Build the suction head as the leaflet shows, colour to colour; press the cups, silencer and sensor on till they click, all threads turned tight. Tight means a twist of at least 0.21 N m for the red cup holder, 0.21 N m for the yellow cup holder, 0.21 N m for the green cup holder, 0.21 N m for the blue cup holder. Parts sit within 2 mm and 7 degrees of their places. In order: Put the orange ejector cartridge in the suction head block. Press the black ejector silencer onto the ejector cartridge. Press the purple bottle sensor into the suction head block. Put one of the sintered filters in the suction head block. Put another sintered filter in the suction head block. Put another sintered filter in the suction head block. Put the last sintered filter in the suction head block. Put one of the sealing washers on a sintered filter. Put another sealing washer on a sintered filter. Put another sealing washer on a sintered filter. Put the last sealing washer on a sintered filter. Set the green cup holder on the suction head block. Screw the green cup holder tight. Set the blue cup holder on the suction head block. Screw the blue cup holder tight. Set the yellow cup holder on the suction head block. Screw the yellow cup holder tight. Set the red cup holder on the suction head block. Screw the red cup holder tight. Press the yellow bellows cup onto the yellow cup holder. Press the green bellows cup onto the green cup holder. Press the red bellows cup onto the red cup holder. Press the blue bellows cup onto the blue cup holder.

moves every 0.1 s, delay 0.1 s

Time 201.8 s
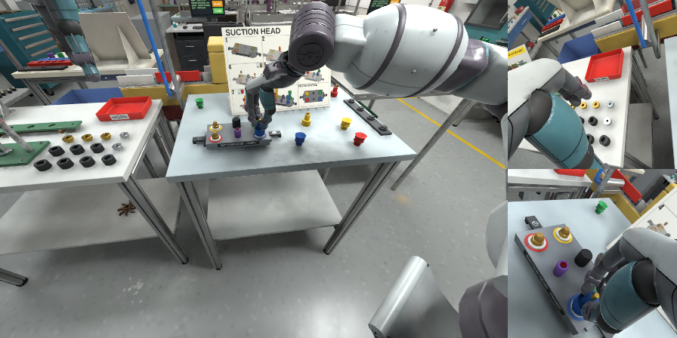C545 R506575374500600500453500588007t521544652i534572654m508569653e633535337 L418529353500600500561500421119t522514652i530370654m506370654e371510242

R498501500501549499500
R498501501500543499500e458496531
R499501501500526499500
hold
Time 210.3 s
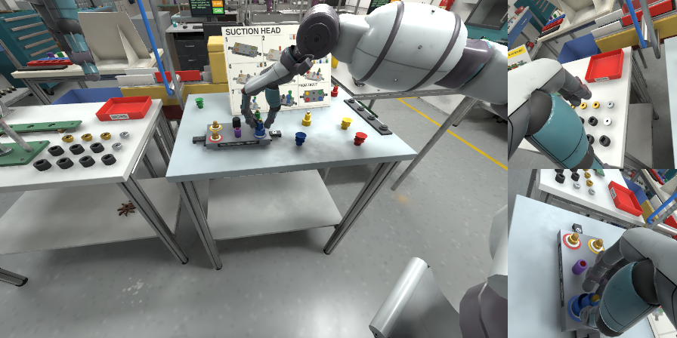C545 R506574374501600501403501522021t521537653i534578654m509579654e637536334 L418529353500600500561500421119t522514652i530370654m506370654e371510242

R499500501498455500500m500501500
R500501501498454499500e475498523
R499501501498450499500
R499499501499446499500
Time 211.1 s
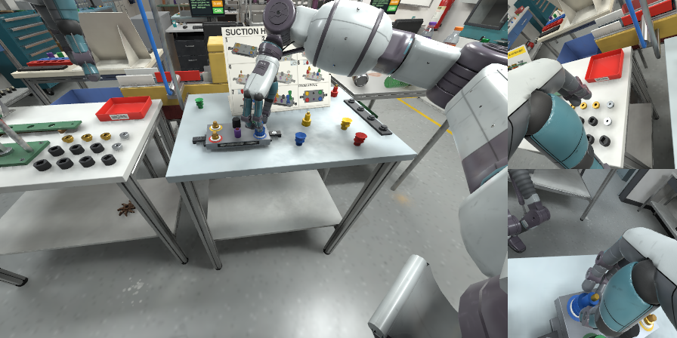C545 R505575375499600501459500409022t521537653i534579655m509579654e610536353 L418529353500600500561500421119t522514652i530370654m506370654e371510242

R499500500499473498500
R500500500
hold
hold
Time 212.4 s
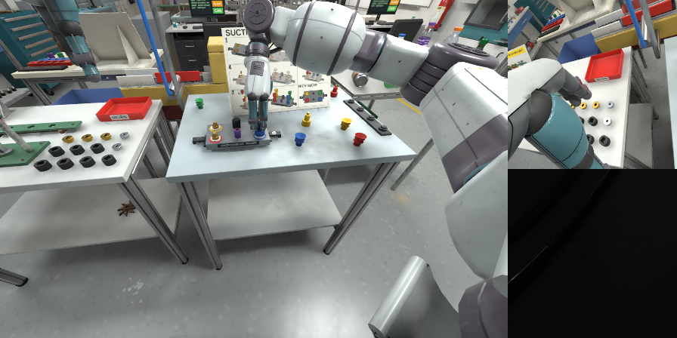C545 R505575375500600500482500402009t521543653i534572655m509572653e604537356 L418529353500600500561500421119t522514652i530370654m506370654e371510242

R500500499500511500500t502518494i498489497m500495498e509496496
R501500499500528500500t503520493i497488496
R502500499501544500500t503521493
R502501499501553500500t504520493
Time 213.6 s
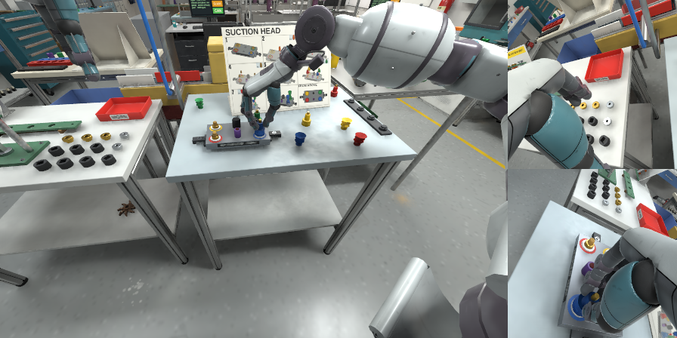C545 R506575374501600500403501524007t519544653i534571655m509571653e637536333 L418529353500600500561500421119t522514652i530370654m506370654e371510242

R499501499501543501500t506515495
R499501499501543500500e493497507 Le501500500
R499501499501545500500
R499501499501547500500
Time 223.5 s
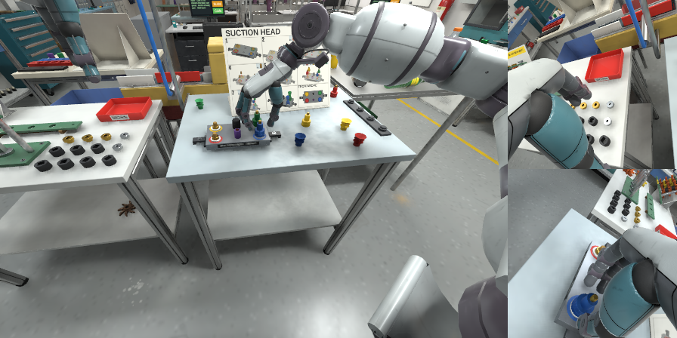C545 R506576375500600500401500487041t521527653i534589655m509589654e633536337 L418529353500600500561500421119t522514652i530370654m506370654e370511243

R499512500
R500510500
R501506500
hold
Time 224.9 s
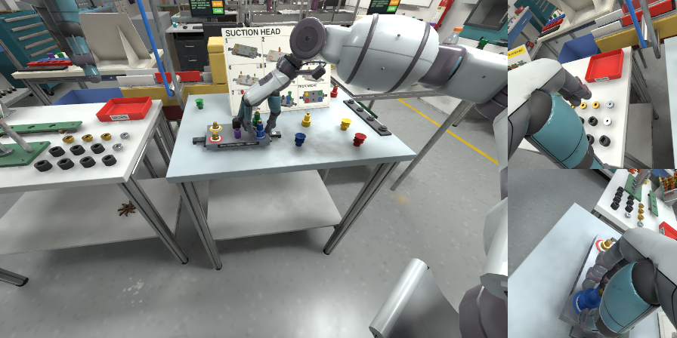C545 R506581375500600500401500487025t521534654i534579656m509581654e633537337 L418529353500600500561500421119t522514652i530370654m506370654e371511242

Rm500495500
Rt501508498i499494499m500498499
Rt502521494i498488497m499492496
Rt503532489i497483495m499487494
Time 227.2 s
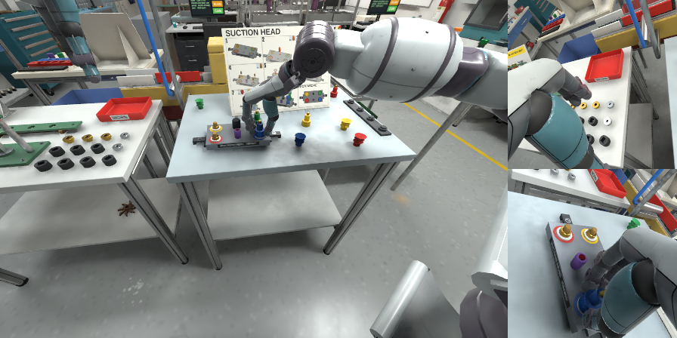C545 R505581374500600500416500554023t516534653i535577654m509579654e638537333 L418529353500600500561500421119t522514652i530370654m506370654e371511242

Rt501500500i500501500m500501500
Rt501498500i500503500m500503500
Rt502494500i500509500m500507500
Rt504492500i500512500m500508500
Rt504495500i499509500
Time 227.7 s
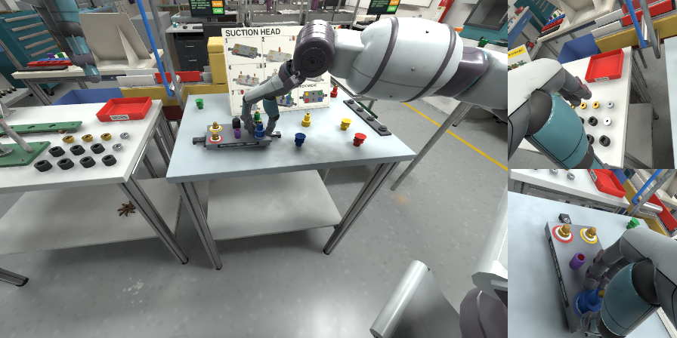C545 R505581374500600500416500554037t518529653i535586654m509586654e638537333 L418529353500600500561500421119t522514652i530370654m506370654e371511242

Ri499503500
hold
R500500500500497500500
R500500500500487500500
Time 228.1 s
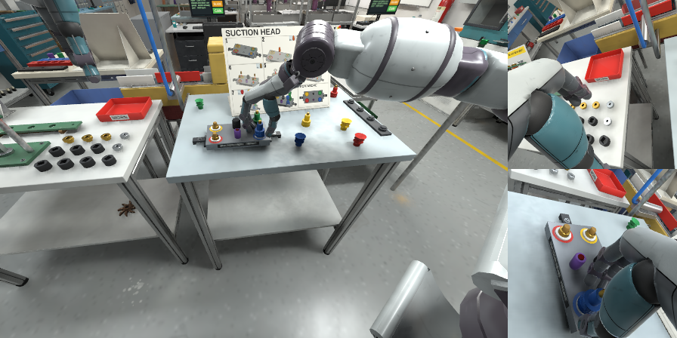C545 R505581374500600500415500553042t520527653i534589654m509588654e638537333 L418529353500600500561500421119t522514652i530370654m506370654e371511242

R500500500500475500500t501501500
R500501500500467500500
R500501501499464500500
R500500501499465500500
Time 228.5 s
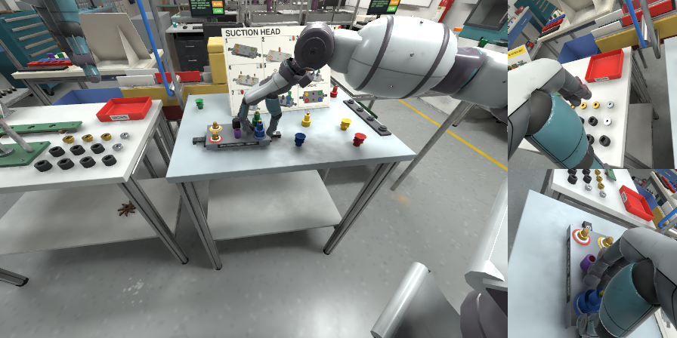C545 R505581374501600501401501516041t521527653i534589654m509589654e637537334 L418529353500600500561500421119t522514652i530370654m506370654e370511242

R499500501499469500500e486499513 Le501500500
R499500500499481500500
hold
hold
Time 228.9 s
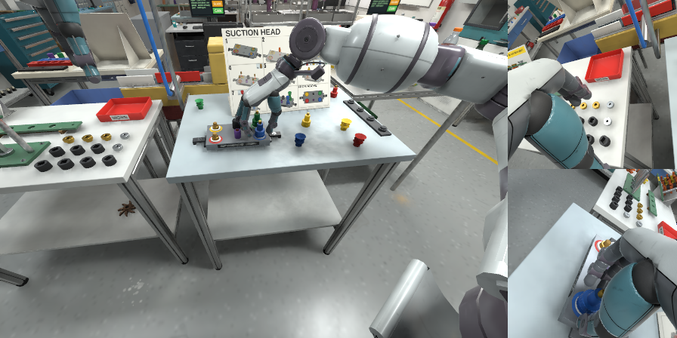C545 R505581374500600500401500487041t521527653i534589654m509589654e633537337 L418530353500600500561500421119t522514652i530370654m506370654e371511242

R501499500500500500500
hold
hold
Rt500503500i500497500m500497500
Rt500504500i500495500m500496500
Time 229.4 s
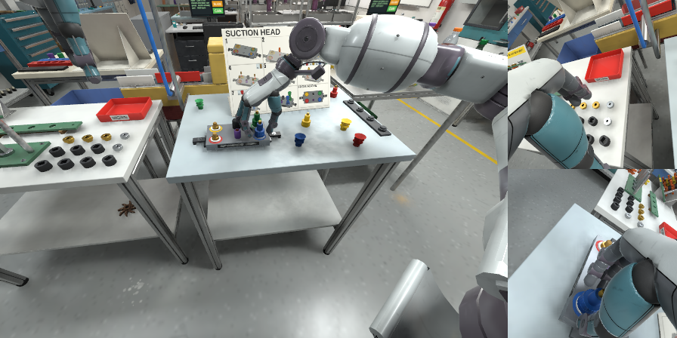C545 R505581374500600500401500487040t521528653i534588654m509588654e633537337 L418530353500600500561500421119t522514652i530370654m506370654e371512242

Rt500504500m500496500
Rt500504500i500495500m500496500
Rt500503500i500495500m500496500
Rt500503500m500496500
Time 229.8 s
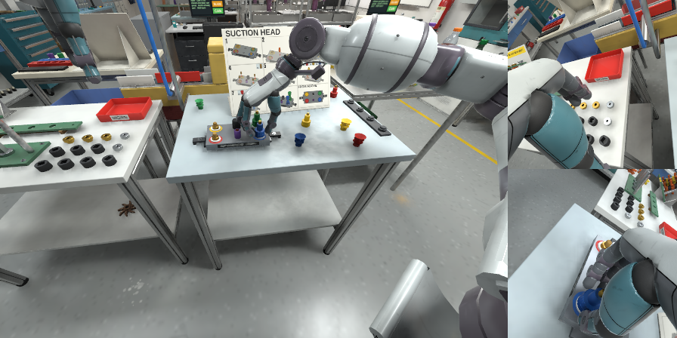C545 R505581374500600500401500487029t522533653i534582654m509583654e633537337 L418530353500600500561500421119t522514652i530370654m506370654e370512243

Rt500499500i500495500m500496500
Ri500495500m500496500
Ri499500500m500496500
Rt500499500m500495500
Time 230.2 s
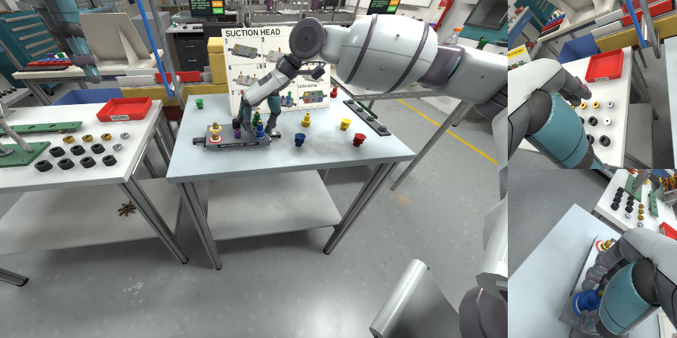C545 R505581374500600500401500487026t521532653i534578655m509578654e633537337 L418530353500600500561500421119t522514652i530370654m506370654e371512243

Rt500506499i499496499m500498499
Rt501514497i499491498m500495497
Rt502521495i499488497m500492496
Rt502523494i498487496m499490496
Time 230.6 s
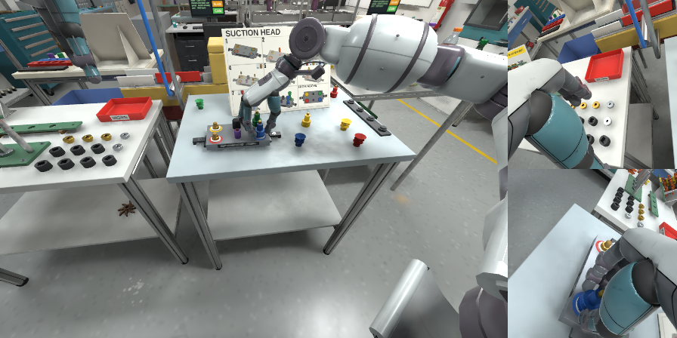C545 R505581374500600500401500487023t521534653i534577655m509577654e633537337 L418530353500600500561500421119t522514652i530370654m506370654e371512243

R500500500500506500500
R501500500500516500500i498487496m499489496
R501500501501523500500t504526492i498485495m500488495
R501501501501525500500t506529491i497484495m500486494
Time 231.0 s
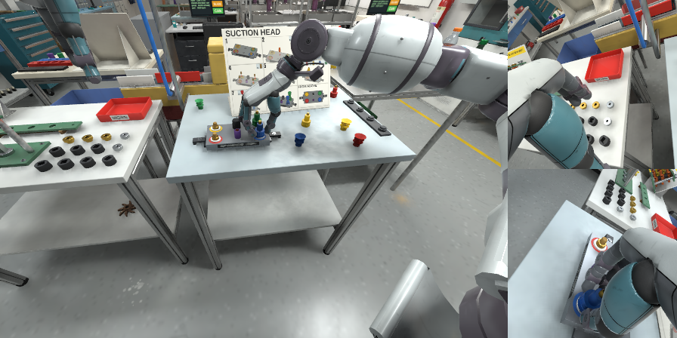C545 R505581374500600500400500505022t518535653i535576654m509577654e636537335 L418530353500600500561500421119t522514652i530370654m506370654e371512243

R501501501500526500500t508532489i496483494m499484493
R501501501500526500500m498483493
R501500501501526500500t511532489
R501500500501526500500t513531489
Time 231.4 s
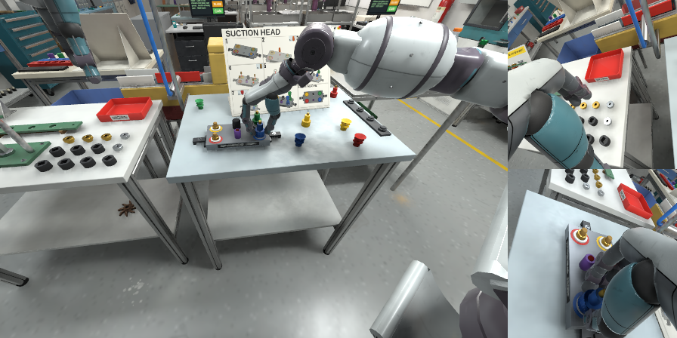C545 R505581374500600500408501538020t514536652i534576654m508576654e638537333 L418530353500600500561500421119t522514652i530370654m506370654e371512243

R501500501501520500500
hold
Rt514531489
R501500502500501500500
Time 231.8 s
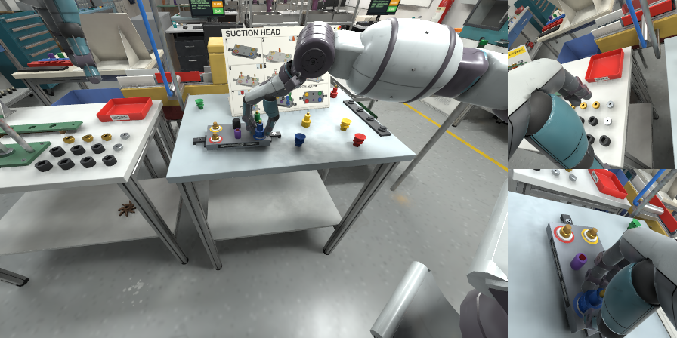C545 R505581374500600500415500553019t516536652i534575654m508577654e638537332 L418530353500600500561500421119t522514652i530370654m506370654e371512243

hold
Rt510522494i498488496m500488495
Rt503507499i499497499m500496499
Rt499500500i500501500m500501500
Rt499500500
Rt500500499i499501500m500501500
Rt500500499
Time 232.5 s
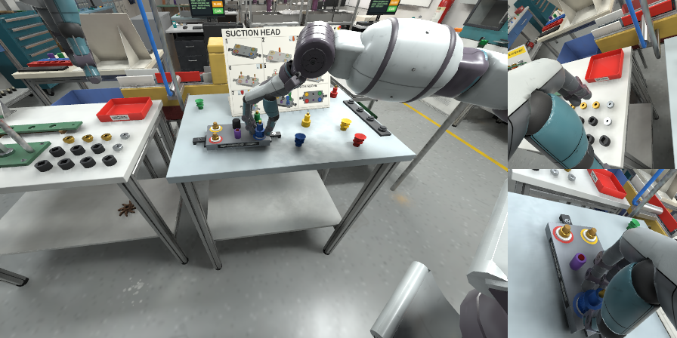C545 R505581374500600500416500554024t516534652i535578655m508579655e638537332 L418530353500600500561500421119t522514652i530370654m506370654e371512243

Rt500497500i499503500m500503500
Rt502494500i499508499m500507499
Rt505491501i499513499m500509500
Rt505495501
Ri500504500
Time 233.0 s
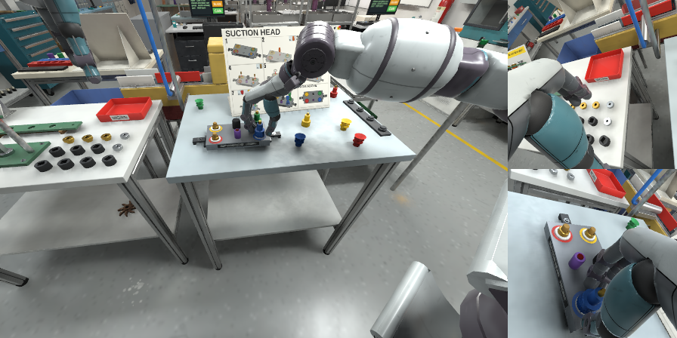C545 R505581375500600500416500554040t519527653i533588654m508586654e638537332 L418530353500600500561500421119t522514652i530370654m506370654e370512242

Rt501501500
R500500499500497500500t501501500i500498501m501501500
R500500499500487500500
R500500500500476500500
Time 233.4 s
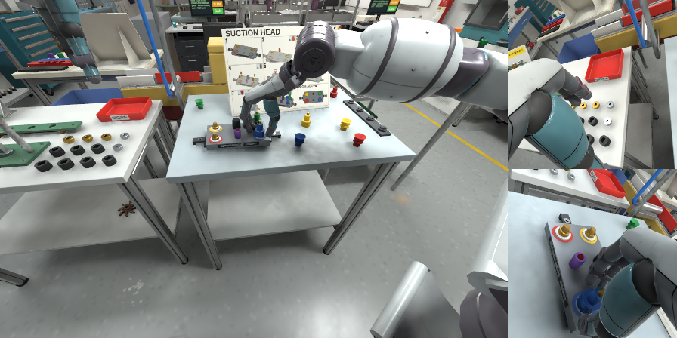C545 R505581374500600500414500552042t521527653i533589655m509589655e639537332 L418530353500600500561500421119t522514652i530370654m506370654e371512243

R500500501500467500500
R500501501500464500500
R499501501499464500500
R499500500499469500500
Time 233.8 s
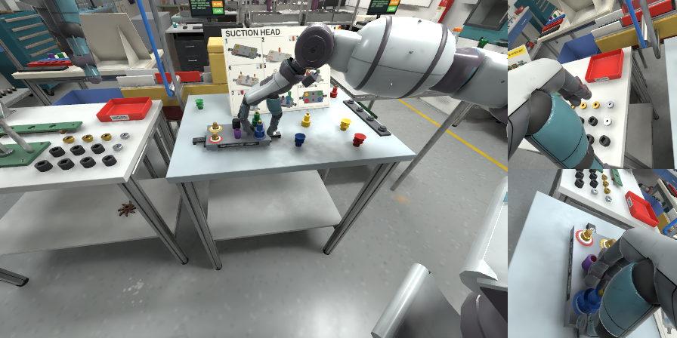C545 R506581374500600501400500510042t521527653i533589655m509589655e636537335 L418530353500600500561500421119t522514652i530370654m506370654e370512243

R499499500499481500500
hold
R500500500
hold
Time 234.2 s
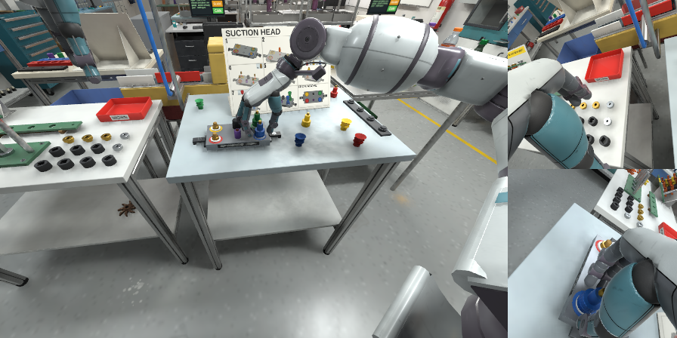C545 R505581374500600500401500487042t521527653i533589655m509589655e633538337 L418530353500600500561500421119t522514652i530370654m506370654e371511242

Ri500499500m500499500
Rt500504500i500495500m500496500
Rt500505500i500494500m500494500
Ri500494500m500494500
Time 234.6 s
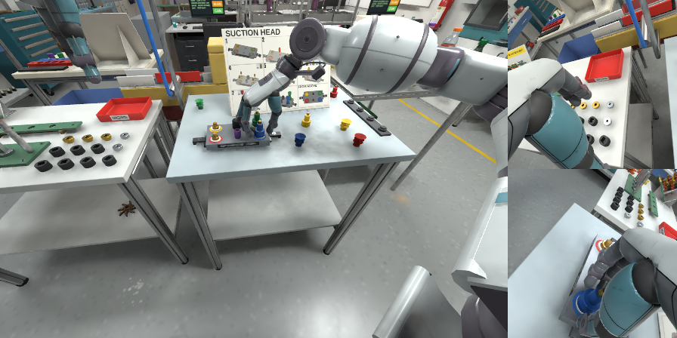C545 R505581375500600500401500487035t521530653i533585655m509585655e633538337 L418530353500600500561500421119t522514652i530370654m506370654e371512242

Rt500504500i500494500m500494500
Rt500504500i500494500m500494500
Rt500504500i500494500m500494500
Rt500504500i500499500m500494500
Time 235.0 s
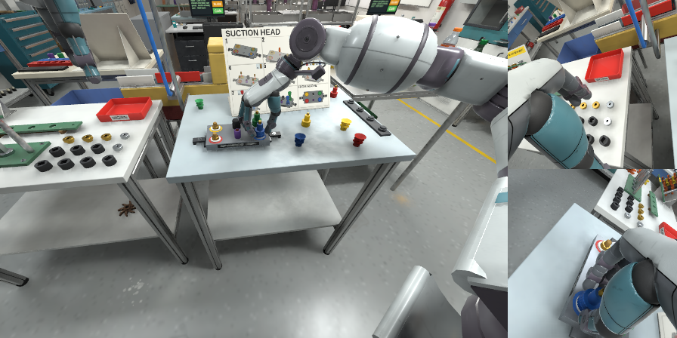C545 R505581375500600500401500487025t521534653i534579655m509579655e633538337 L418530353500600500561500421119t522514652i530370654m506370654e371512243

Rt501506498i500495498m499497498
Rt502519494i499489496m499492495
Rt502524493i498486496m499490495
R500500500500506500500t502522493i498488496
R500500500500515500500i498487496m499490496
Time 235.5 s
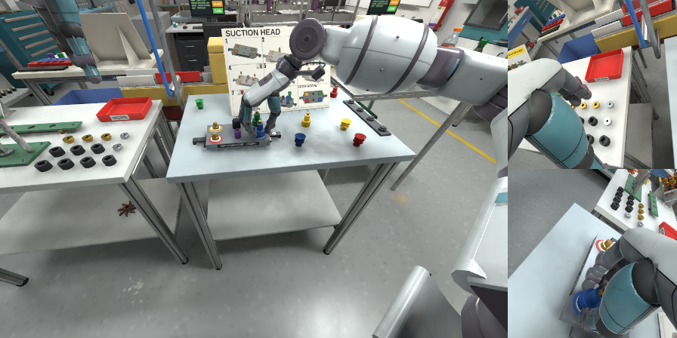C545 R505581375500600500401500488021t521536653i534578655m509577654e634538337 L418530353500600500561500421119t522514652i530370654m506370654e371512242

R500500500500523500500t503524493m499489496
R501500500501525500500t505527492i497486496m499487495
R501500500501526500500t507530490i497485495m500485494
R500500501501526500500t510531489i497484495m499483493
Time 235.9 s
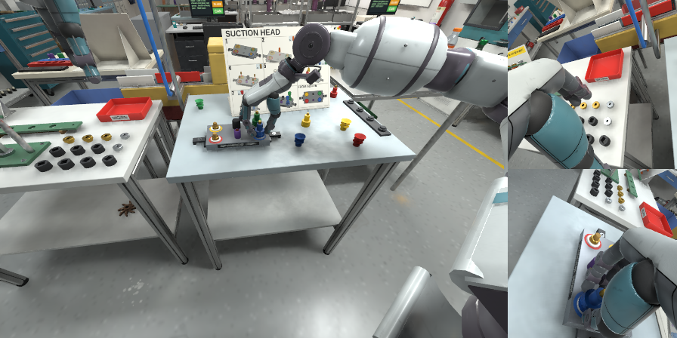C545 R505581374500600500401500517021t516536652i535576655m508578655e637537334 L418530353500600500561500421119t522514652i530370654m506370654e370512243

R501500501500526500500t512531489m499483492
R501500501500526500500t514531489
R500499500501520500500
R500499499501511500500t516530490i495483494m500486494
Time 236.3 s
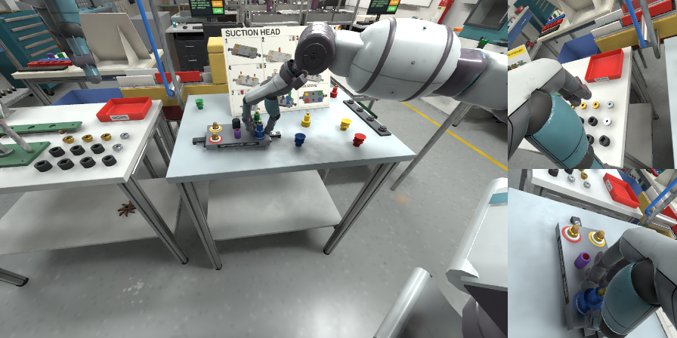C545 R505581375500600499413500550018t513538651i536576655m508576654e638537332 L418530353500600500561500421119t522514652i530370654m506370654e370512242

hold
Rt518531489
hold
Rt514522494i497488496m499490496
Rt504507499i499496499m500497499
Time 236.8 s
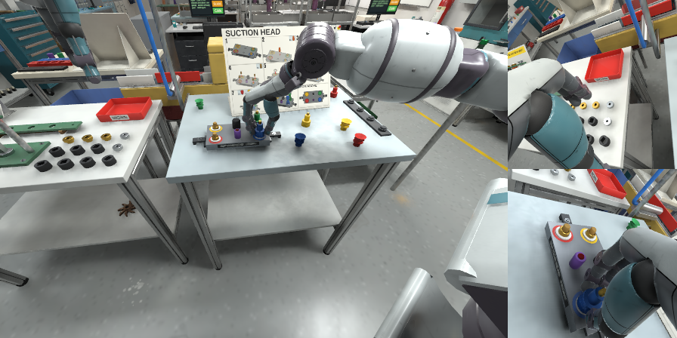C545 R505581374500600500415500553019t512537652i535576655m509577654e639537332 L418530353500600500561500421119t522514652i530370654m506370654e371512242

Rt500499500i500501500m500501500
hold
Rt501499500i500501500
Rt501499500m500500499
Rt501497500i500503500m500503500
Rt504493500i499509499m500507499
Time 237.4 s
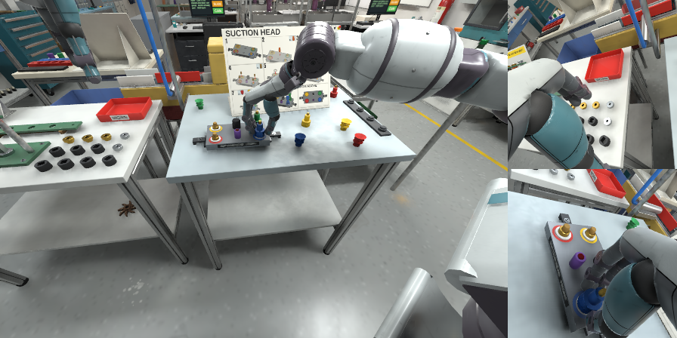C545 R506581374500600500416500554025t512534652i536579655m509579654e639537332 L418530353500600500561500421119t522514652i530370654m506370654e371512242

Rt507492501i499512499m500511500
Rt507495501i498508499m500507500
Rt505499501i499502500
Rm500499500
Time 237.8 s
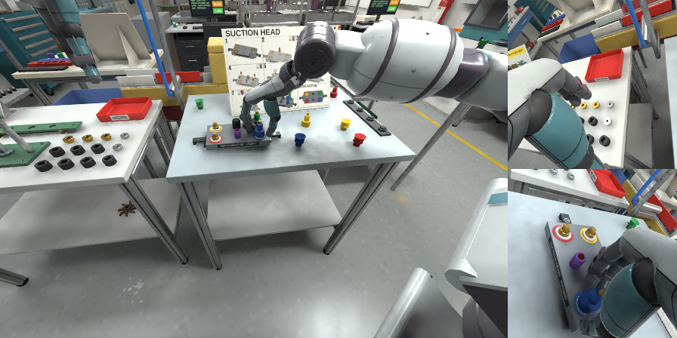C545 R506581374500600500416500554041t520528653i534589654m509589654e638537332 L418530353500600500561500421119t522514652i530370654m506370654e370512243

R500498500t502501500
R500492500t501500500
R500482500
R501470501
R506464504
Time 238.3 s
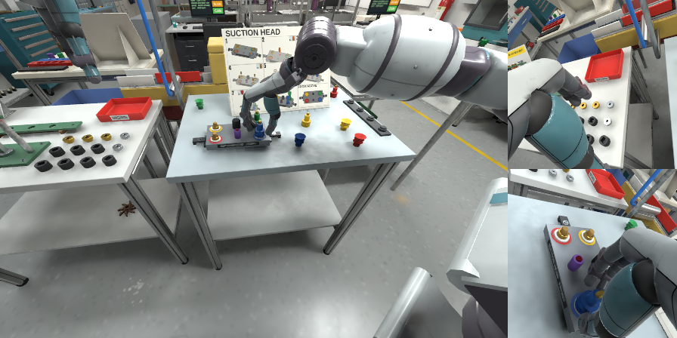C545 R506577374500600500416500554039t521528653i534588654m509588654e638536333 L418530353500600500561500421119t522514652i530370654m506370654e370512242

R519468513500501499500
R533480521500502499500
R543494528
R546503529500502500500
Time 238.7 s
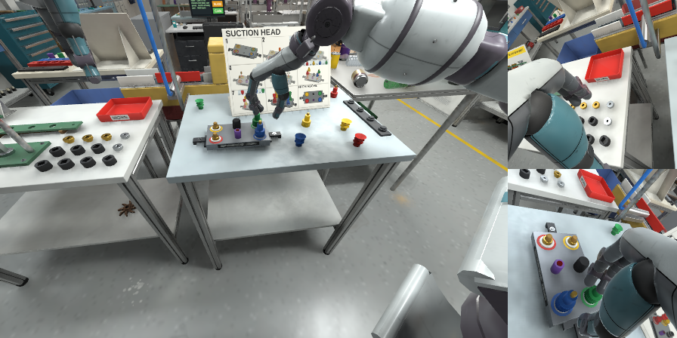C545 R515566380501600500417500556039t521528653i534588654m509588654e643535328 L418530353500600500561500421119t522514652i530370654m506370654e371512242

R546508530e521500476 Le499500500
R546509529500502500500e519502479
R545509529500502500500
R544509528500502500500
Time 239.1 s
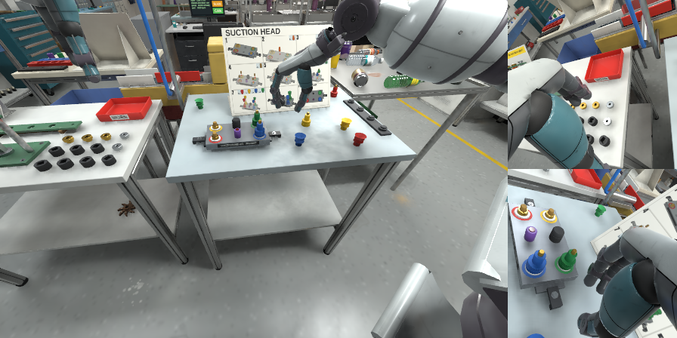C545 R533568392500600500418500557039t521528653i534588654m509588654e651534318 L418529353500600500561500421119t522514652i530370654m506370654e371511242

R539511524
R532511520500501500500
R522511514500501499500
R513510508
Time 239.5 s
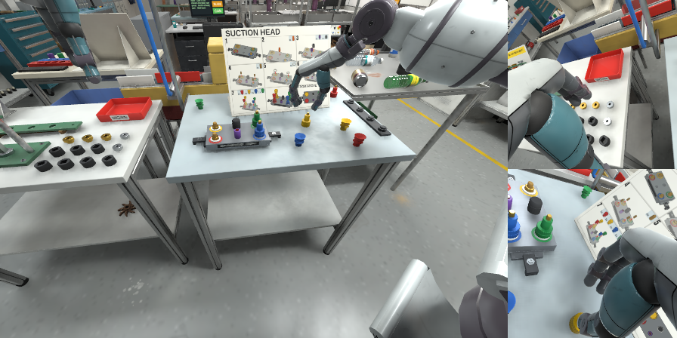C545 R547572401500600500419500559039t521528653i534588654m509588654e654534313 L418530353500600500561500421119t522514652i530370654m506370654e370511242

R505506503
hold
hold
hold
R499501500
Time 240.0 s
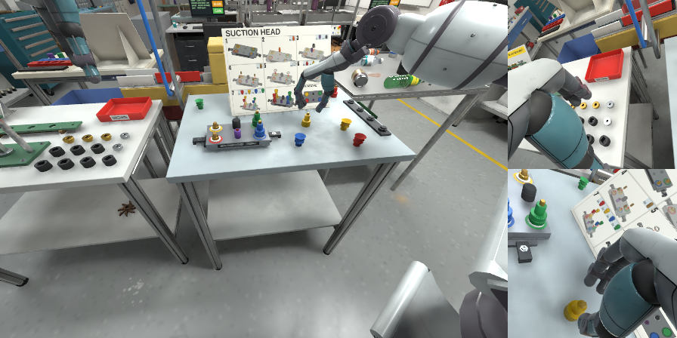C545 R550575402501600500419501559039t521528653i534588654m509588654e654534313 L418530353500600500561500421119t522514652i530370654m506370654e371511242

R499506500t500503500i500497500m500497500
R499512500t500504500i500496500m500496500
R500519500i500496500
R500521500t501503500i500499500m500499500
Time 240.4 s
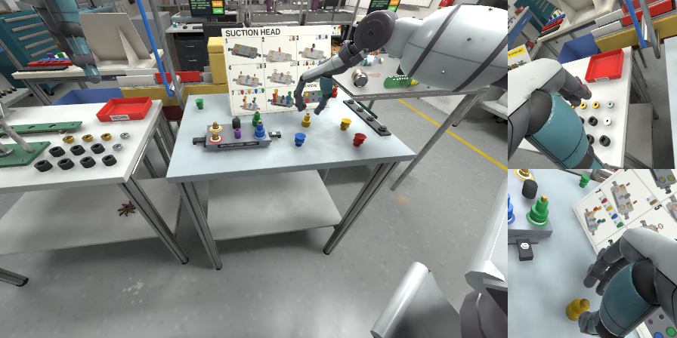C545 R549579402501600500419501559032t521532653i534585654m509584654e654534313 L418530353500600500561500421119t522514652i530370654m506370654e371511242

R500518500t501510498i499496499m499496499
R500512500t500501500i500499500m500499500
Rt500504500i500497500m500497500
Rt500495501i500501501m500501501
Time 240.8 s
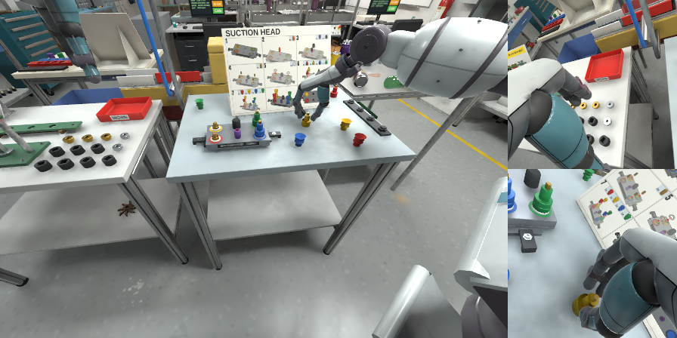C545 R549584402501600500419501559026t522536652i534582654m509582654e655534312 L418530353500600500561500421119t522514652i530370654m506370654e371511242

Rt500497501
hold
Rm500501500
Rt500503500i500496500m500497500
Rt500506500i500494500m500495500
hold
